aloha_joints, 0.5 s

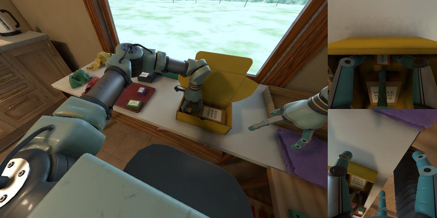R joints 97 57 -85 113 -122 111 29, 470 -275 148, 12 7 -99, -98 14 -10, 142, tips 0 -82 147, 71 41 147, -70 41 147. L joints 96 16 -107 82 -108 90 68, 549 59 41, 0 0 -100, 86 51 0, 49, tips 0 35 147, 29 -17 147, -26 -15 146. Torso joints 258. Base. Head 23 49. Camera 98 29 521, 60 26 -75, 39 -92 0
[1.684, 0.282, -1.870, 1.433, -1.892, 1.570, 1.185, 0.35, 0.000, 0.035, 0.147, 0.029, -0.017, 0.147, -0.026, -0.015, 0.146, 1.691, 0.992, -1.489, 1.978, -2.126, 1.931, 0.509, 1.00, 0.000, -0.082, 0.147, 0.071, 0.041, 0.147, -0.070, 0.041, 0.147, 0.258, 0.000, 0.000, 0.000, 0.401, 0.848]

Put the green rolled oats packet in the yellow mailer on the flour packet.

[1.817, 0.329, -1.851, 1.456, -1.826, 1.678, 1.097, 0.37, 0.000, 0.034, 0.147, 0.029, -0.017, 0.147, -0.030, -0.017, 0.147, 1.691, 0.991, -1.489, 1.978, -2.126, 1.931, 0.509, 1.00, 0.000, -0.082, 0.147, 0.071, 0.041, 0.146, -0.071, 0.041, 0.147, 0.258, 0.000, 0.000, 0.000, 0.400, 0.848]
